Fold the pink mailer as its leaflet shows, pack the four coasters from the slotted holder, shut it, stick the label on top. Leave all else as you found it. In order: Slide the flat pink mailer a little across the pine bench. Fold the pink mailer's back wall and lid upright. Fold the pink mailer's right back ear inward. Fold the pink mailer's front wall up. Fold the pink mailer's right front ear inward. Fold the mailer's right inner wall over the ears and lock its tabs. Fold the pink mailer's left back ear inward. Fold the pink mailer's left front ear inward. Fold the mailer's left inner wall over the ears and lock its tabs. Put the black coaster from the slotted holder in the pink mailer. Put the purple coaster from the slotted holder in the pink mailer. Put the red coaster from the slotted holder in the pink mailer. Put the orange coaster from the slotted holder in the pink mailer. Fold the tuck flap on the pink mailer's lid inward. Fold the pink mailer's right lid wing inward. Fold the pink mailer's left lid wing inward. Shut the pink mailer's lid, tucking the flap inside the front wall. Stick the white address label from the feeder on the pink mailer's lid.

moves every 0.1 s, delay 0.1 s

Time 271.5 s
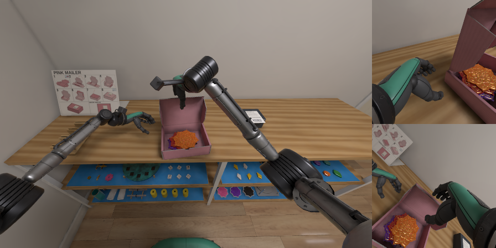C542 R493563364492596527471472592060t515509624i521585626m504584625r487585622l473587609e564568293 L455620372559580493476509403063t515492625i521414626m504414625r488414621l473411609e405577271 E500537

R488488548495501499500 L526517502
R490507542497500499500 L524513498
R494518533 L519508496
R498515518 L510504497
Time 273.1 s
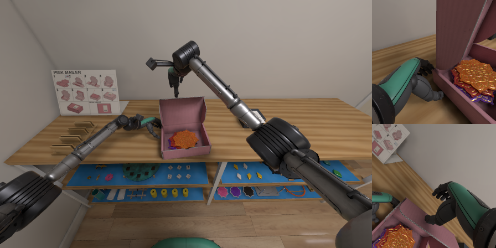C542 R487568380495598517471482594060t515510624i521585626m504584625r487585622l473587609e554560296 L467627372557582492474509404063t515492625i521414626m504414625r488414621l473411609e409580272 E500537

R504518466493500498500
R504520467493500498500
R504523468493500498500t501498500
R505525469494500498500t501497500e514515491
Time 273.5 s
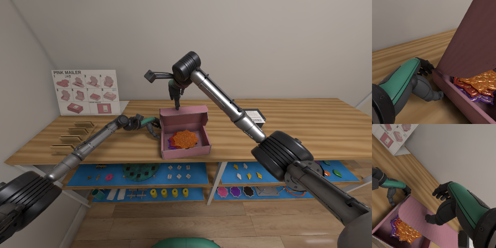C542 R489577363498600507471493595059t515511624i521585626m504584625r487585622l473587609e560570292 L467627372557582492474509404063t515492625i521414626m504414625r488414621l473411609e409580272 E500537

R506523468498500499500e522514490
R508521467501500501500e525518486
R508521466503500501500t500498500e523521482
R507521468504500501500
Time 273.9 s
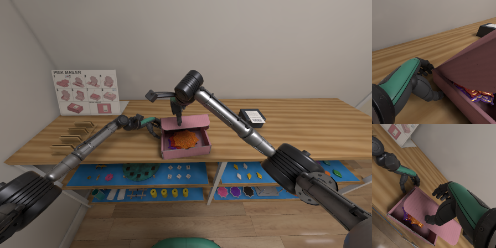C542 R492585351498600505471495596061t515509624i521585626m504584625r487585622l473587609e568576288 L467627372557581492474509404063t515492625i521414626m504414625r488414621l473411609e409580272 E500537

R504522482505500502500t500499500
R501523498506499502500t500502500i500500499r500499500l500499500
R499523508507500502500t500507500i500499500m500499500r500496500l500496500
R499524511507500502500t500510500i500498500m500498500
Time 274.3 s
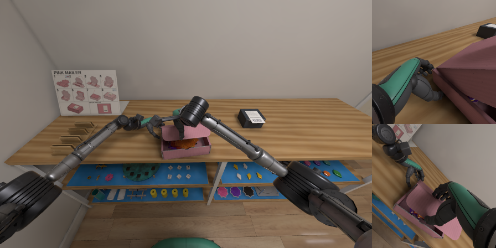C542 R494595344496599513471486595064t515506624i521586625m504584625r487585622l473587610e575583281 L467627372557582492474509404063t515492625i521414626m504414625r488414621l473411609e409580272 E500537

R498524513507500502500
R499521514506500502500t500509500i500497500r500498500l499499500
R499513510504500501500
R500506506t500505500i500499500l500499500
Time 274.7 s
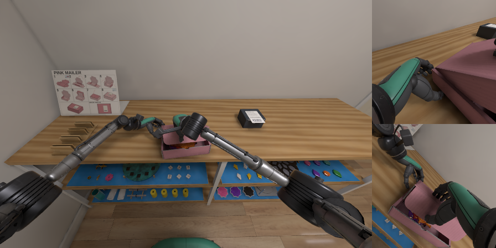C542 R493604349492597524472475593059t515510625i521584625m504584625r487580622l473583610e577587276 L467627372557582493474509404063t515492625i520413625m504414625r488414621l473411609e409580272 E500537

R500502503t500504500 Li501502500
Rt501503500i500501500
R500502503t501502500i500502500m500500501
R500504508501500500500t501501500 Li501503500
